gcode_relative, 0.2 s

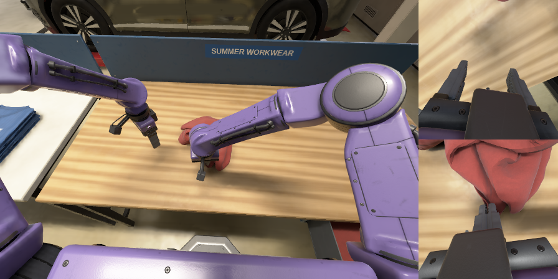R 441 34 877, 20 0 -98, 12 -99 2, 4. L 488 246 956, -1 0 -100, -72 -70 0, 70. Base. Head 3 54. Camera 123 4 1471, 58 3 -81, 5 -100 0

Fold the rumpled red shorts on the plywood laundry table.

T1 G91 G1 X-8.3 Y-7.6 Z7.9 A0.0 B0.9 C4.3 S1.4
T2 G91 G1 X20.2 Y-2.4 Z-4.6 A0.1 B-0.3 C-7.0 S70.0
